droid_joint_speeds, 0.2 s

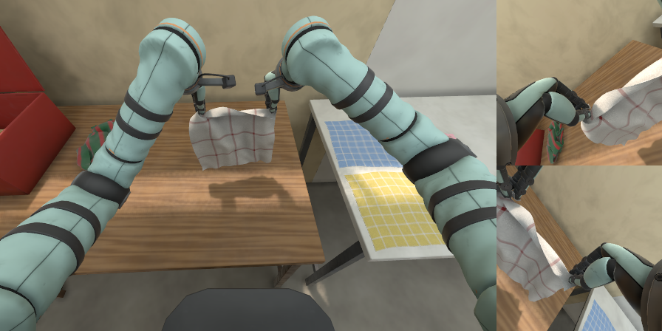R joints 72 34 -38 101 81 -115 85, 556 -57 1067, 6 1 -100, 97 24 6, 0, tips 12 31 105, 18 40 105, 4 39 104. L joints 62 21 -21 107 88 -163 121, 545 115 1072, 7 1 -100, -98 -21 -7, 0, tips 14 -29 104, 18 -41 105, 4 -36 104. Torso joints 255. Base. Head 0 46. Camera 132 -1 1374, 61 0 -79, 0 -100 0

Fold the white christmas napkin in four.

[-0.09, 0.18, -0.09, 0.58, 0.22, -0.32, 0.62, 1.00, 0.000, 0.000, 0.000, 0.000, 0.000, 0.000, 0.000, 0.000, 0.000, 0.27, 0.89, -0.83, 0.61, 0.90, 0.27, 0.98, 1.00, 0.000, 0.000, 0.000, 0.000, 0.000, 0.000, 0.000, 0.000, 0.000, 0.003, 0.000, 0.000, 0.00, 0.00, 0.00]
